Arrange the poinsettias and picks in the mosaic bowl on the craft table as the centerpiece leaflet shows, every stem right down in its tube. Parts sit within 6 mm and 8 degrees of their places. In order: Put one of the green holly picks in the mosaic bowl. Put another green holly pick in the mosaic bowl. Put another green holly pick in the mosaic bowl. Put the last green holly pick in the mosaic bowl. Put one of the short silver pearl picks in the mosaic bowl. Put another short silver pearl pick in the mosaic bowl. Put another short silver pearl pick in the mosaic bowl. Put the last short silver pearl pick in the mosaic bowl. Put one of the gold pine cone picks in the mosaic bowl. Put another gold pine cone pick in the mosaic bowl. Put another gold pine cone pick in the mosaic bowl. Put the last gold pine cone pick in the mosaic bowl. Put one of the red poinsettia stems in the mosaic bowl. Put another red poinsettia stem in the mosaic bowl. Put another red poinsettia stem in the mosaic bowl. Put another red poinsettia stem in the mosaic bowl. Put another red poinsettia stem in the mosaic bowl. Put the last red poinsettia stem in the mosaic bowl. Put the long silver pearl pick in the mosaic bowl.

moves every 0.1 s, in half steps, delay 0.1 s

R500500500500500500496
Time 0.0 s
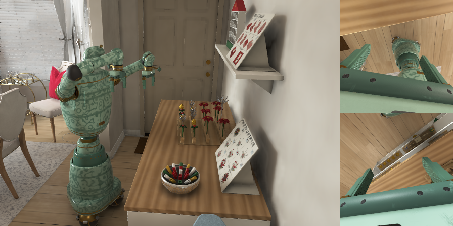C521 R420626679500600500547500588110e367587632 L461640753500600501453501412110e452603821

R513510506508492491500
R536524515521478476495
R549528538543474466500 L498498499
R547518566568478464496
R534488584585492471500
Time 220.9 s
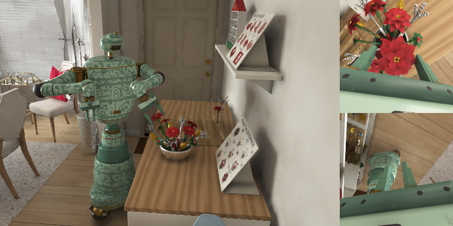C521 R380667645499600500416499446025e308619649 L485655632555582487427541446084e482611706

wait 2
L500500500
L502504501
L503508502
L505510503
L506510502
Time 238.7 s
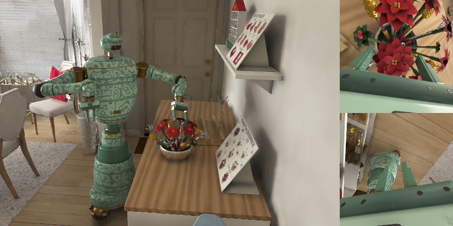C521 R380667645499600500416499446025e308619649 L520671662507580440426464443091e522630766

hold
L501492503
L503472514
L509448526501500498500
L517428539503506492500
L529422546505514482500
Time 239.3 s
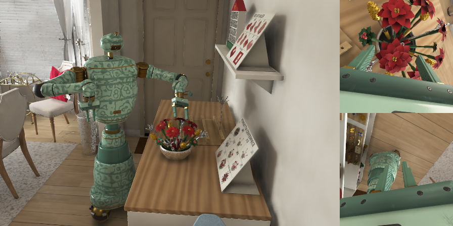C521 R380667645499600500416499446025e308619649 L522662666509580441424467444091e524625770

L544436552512524465500
L556454553518534452503
L560464551524538448500
L561470549527540450500
L561472549528540452500
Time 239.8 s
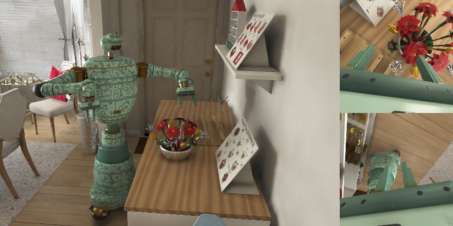C521 R380667645499600500416499446025e308619649 L536649680524582449405508468094e525618778

L561474549530540453500
L559476548533540455500
L559478548537542457504
L558480547538542458500
L556482546541542462505
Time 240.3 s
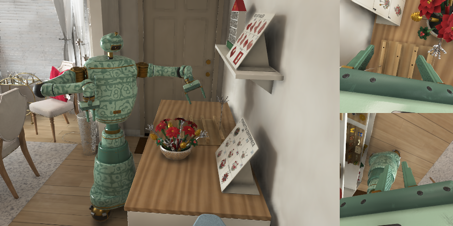C521 R380667645499600500416499446025e308619649 L552643692541583461414549514098e525615783

L557482544541540465500
L557484544543540466500
L554488545546542469500
L554490545548542472503
L555490543550542474500
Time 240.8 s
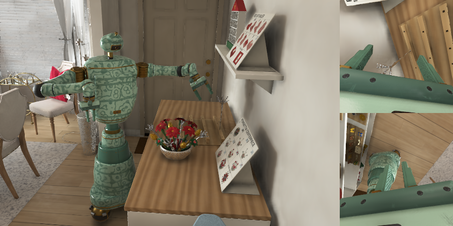C521 R380667645499600500416499446025e308619649 L567640704553582476445554564102e525614785

L554492542550540476500
L552494541551540479500
L550494540552540480500
L549496538552540485500
L547498535550536488503
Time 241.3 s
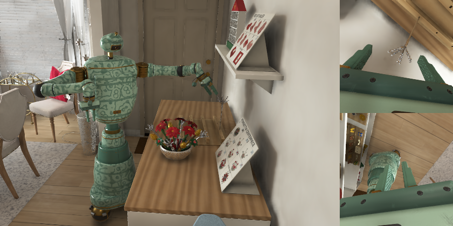C521 R380667645499600500416499446025e308619649 L581638714561579492484522596102e525614784

L538498529540528491500
L525498520529520493500
L512498511517510497500
L504500505506504499500
hold
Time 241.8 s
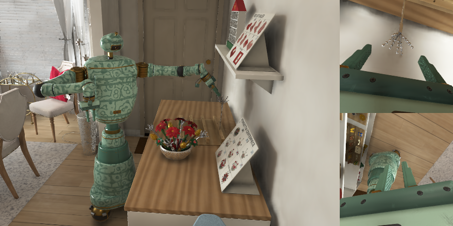C521 R380667645499600500416499446025e308619649 L587638718564577500501500600105e525614782

hold
hold
hold
L515512506
L533528513
L544542511
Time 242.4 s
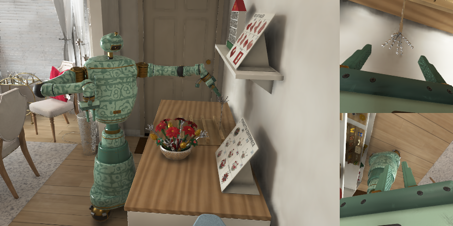C521 R380667645499600500416499446025e308619649 L589640719564577500500500600105e525615783

L544548503
L539546500500502500500
L529536500e502506487
L516520501e501498496
hold
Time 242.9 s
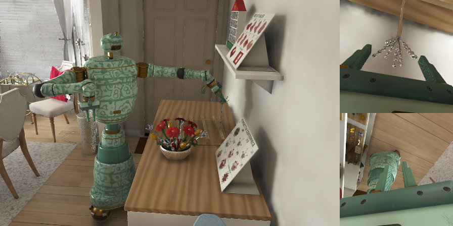C521 R380667645499600500416499446025e308619649 L599651720563577500501500600105e525617780

hold
L500498500500500500481
hold
hold
hold
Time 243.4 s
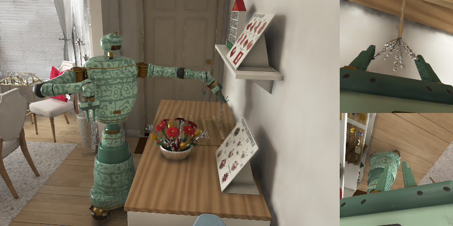C521 R380667645499600500416499446025e308619649 L599651720564577499501500600090e525617780

hold
L497498501500500500496
hold
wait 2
L499478502
L497456501
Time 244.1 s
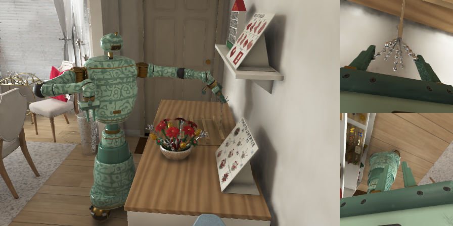C521 R380667645499600500416499446025e308619649 L599650720563577500501500600090e525616780

L497440501499500497500
L494438498
L485434494
L466430489497502501500
L434432479498504499500
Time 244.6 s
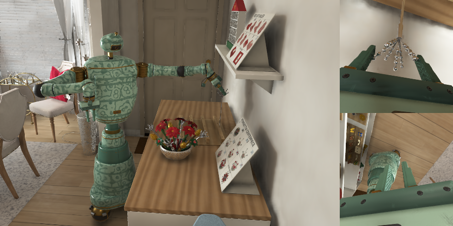C521 R380667645499600500416499446025e308619649 L596633718565576498502501600089e525612779

L405440469498508499500
L389440460497510501500
L390438458494512505500
L397428456489516512500
L405422451484522516500
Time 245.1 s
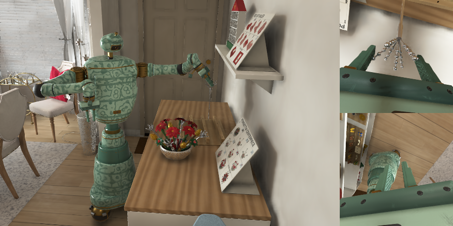C521 R380667645499600500416499446025e308619649 L569616709563577488512506599089e525608778

L413418440483524517500e498460467
L421420428483524517500
L424432413488522514500
L427446401494520505500
L431458396497516501500
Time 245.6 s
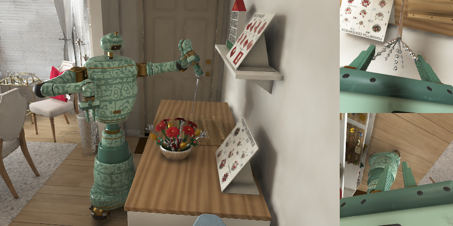C521 R380667645499600500416499446025e308619649 L548598689548581468530519593089e523597763

L433464393499512497500
L436470393502512497500
L437474391503512495500
L437484391505510493500
L438496396504506491500
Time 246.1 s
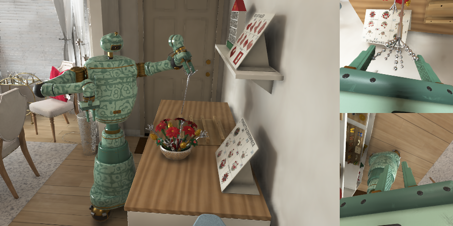C521 R380667645499600500416499446025e308619649 L531591660546581465541515590089e511589737

L443526410507500490500
L452556428508496488500
L464580451509492487500
L472592466509490487500
L477596477509488487500
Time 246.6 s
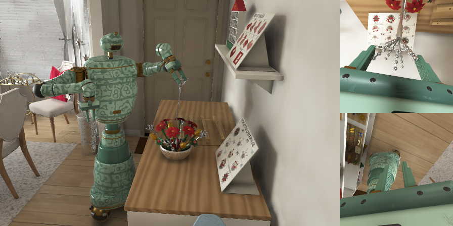C521 R380667645499600500416499446025e308619649 L519606643556579474537504593089e499594721

L481592482508490488500
L486578488505494493500
L493560495
L499532502
L501510503500500500500
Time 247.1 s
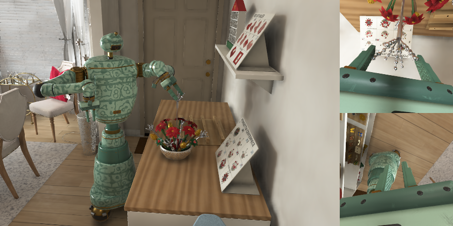C521 R380667645499600500416499446025e308619649 L517624640562576480533499594089e498603718

hold
L497498501
hold
L498502503
L495506504501500498500
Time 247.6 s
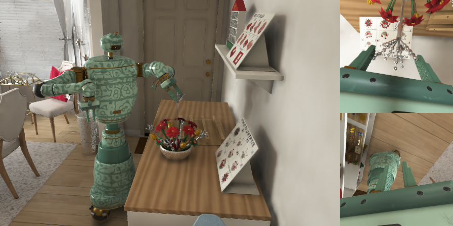C521 R380667645499600500416499446025e308619649 L516624640562576480533499594089e498603718

L495508504
L498510503
L499510502
L499510502
L499510502
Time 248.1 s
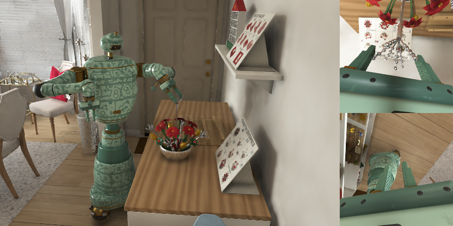C521 R380667645499600500416499446025e308619649 L516627640562576480533498595089e499604718

L501512503
L501512503
L500510500
L500510500
L499510502
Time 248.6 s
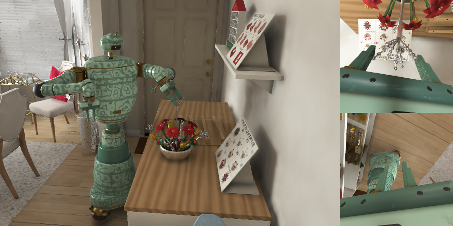C521 R380667645499600500416499446025e308619649 L516630640562576481533498595089e499606719

L499510502
L500510500
L500512500
L499512502
L499510502
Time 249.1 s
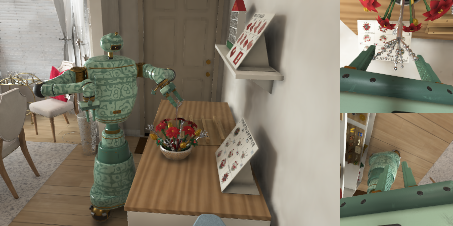C521 R380667645499600500416499446025e308619649 L516633641562576480533498595089e500608719

L500510500
L498510499
L497510501
L499510502
L500512500
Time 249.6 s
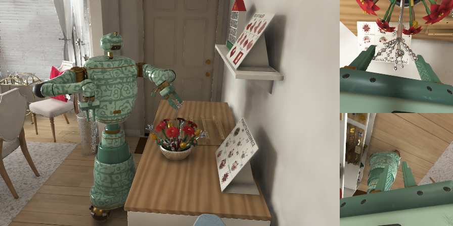C521 R380667645499600500416499446025e308619649 L516636641562576481533497594089e500609719

L500512500
L500510500
L499508502
L500498500
L500498500
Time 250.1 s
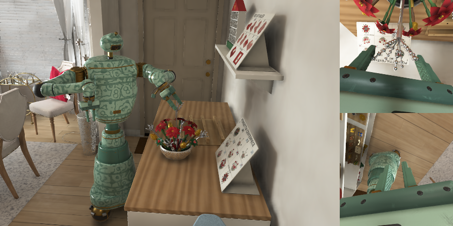C521 R380667645499600500416499446025e308619649 L515638641563576481533497595089e500610719

hold
hold
hold
L500498500497500501500
L500500500498500499513
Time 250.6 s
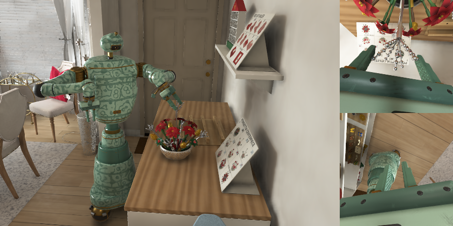C521 R380667645499600500416499446025e308619649 L516638641562576481533497595089e500610719

hold
hold
L500498500499500502500
hold
hold
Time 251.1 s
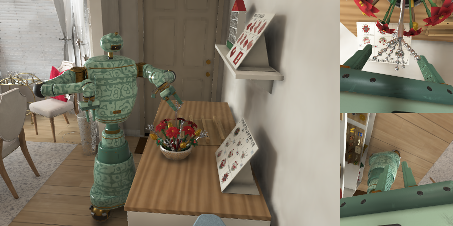C521 R380667645499600500416499446025e308619649 L516638640562576480533498595102e500610719

L496496502
L484480506
L468460512
L450440516
L443432524499498502503
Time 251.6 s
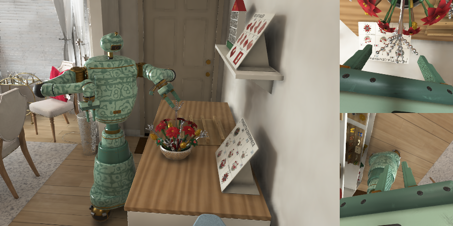C521 R380667645499600500416499446025e308619649 L510631642562575480533498594102e500606719

L444440549496492509500
L453456579494486520500
L467478608492480529500
L476498627492474536503
L480514635496472541500
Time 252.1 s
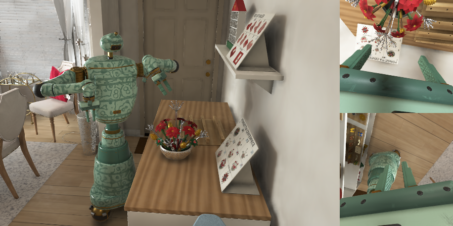C521 R380667645499600500416499446025e308619649 L499622664551584482520510598108e509592733

L480522635499470543500
L480528635503468546500
L480534635504468547500
L482538628508470545500
L484538622509470543500
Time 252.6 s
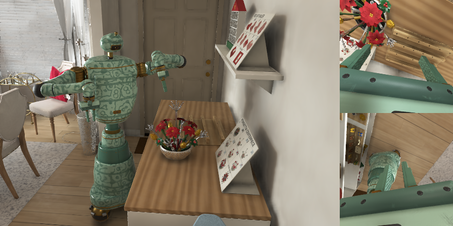C521 R380667645499600500416499446025e308619649 L494630699519598492489511599108e521592762

L486534597509476536500
L488526570511482527500
L493514539509490516500
L497504515
hold
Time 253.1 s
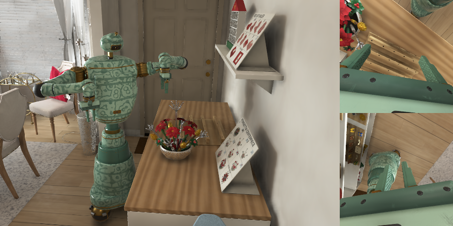C521 R380667645499600500416499446025e308619649 L492635714500600499474501597108e524597777

hold
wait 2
L502500501
hold
hold
L499500502
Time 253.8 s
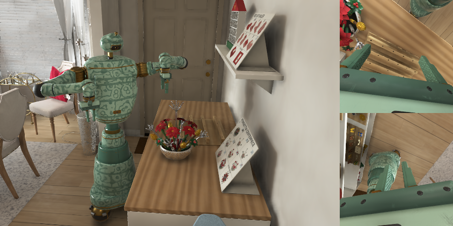C521 R380667645499600500416499446025e308619649 L492635715500600499474501597108e524597777

hold
hold
hold
hold
hold
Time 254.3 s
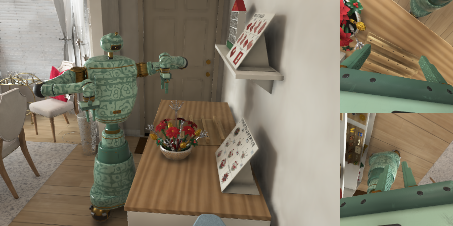C521 R380667645499600500416499446025e308619649 L492635715500600499474501597108e524597777

hold
hold
hold
hold
hold
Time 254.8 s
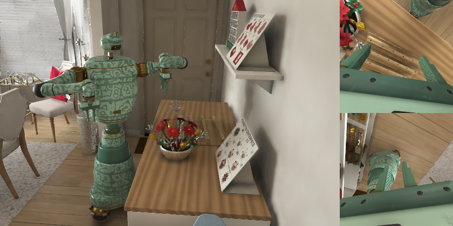C521 R380667645499600500416499446025e308619649 L492635715500600499474501597108e524597777

done
